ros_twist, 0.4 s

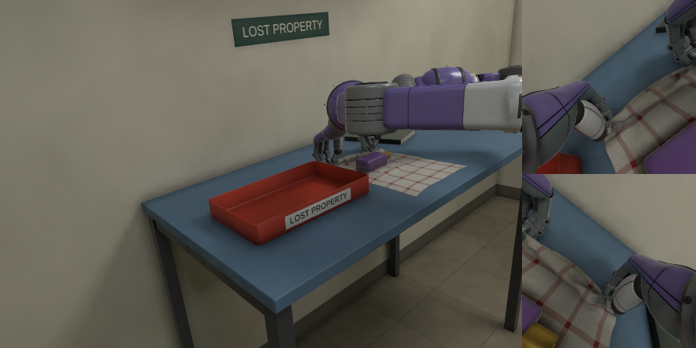R 696 -94 14, 2 0 -100, 100 9 2, 0, tips 16 44 122, 21 57 124, 4 57 124, -12 53 122. L 696 90 14, 2 -1 -100, -100 8 -2, 0, tips 16 -44 121, 21 -57 124, 4 -56 124, -13 -55 122. Base. Camera -60 854 381, 78 -52 -33, -59 -80 -12

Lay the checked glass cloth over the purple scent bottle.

right_twist: {linear: {x: -0.006, y: -0.001, z: 0.023}, angular: {x: 0.00, y: 0.01, z: 0.00}}
right_gripper: {position: 0.000}
right_thumb: {thumb_x: 0.000, thumb_y: 0.000, thumb_z: 0.000}
right_index: {index_x: 0.000, index_y: 0.000, index_z: 0.000}
right_middle: {middle_x: 0.000, middle_y: 0.000, middle_z: 0.000}
right_ring: {ring_x: 0.000, ring_y: 0.000, ring_z: 0.000}
left_twist: {linear: {x: -0.006, y: 0.000, z: 0.023}, angular: {x: 0.01, y: 0.01, z: 0.00}}
left_gripper: {position: 0.000}
left_thumb: {thumb_x: 0.000, thumb_y: -0.003, thumb_z: -0.001}
left_index: {index_x: 0.000, index_y: 0.003, index_z: 0.000}
left_middle: {middle_x: 0.000, middle_y: 0.003, middle_z: 0.001}
left_ring: {ring_x: 0.000, ring_y: 0.000, ring_z: 0.000}
cmd_vel: {linear: {x: 0.000, y: 0.000}, angular: {z: 0.000}}
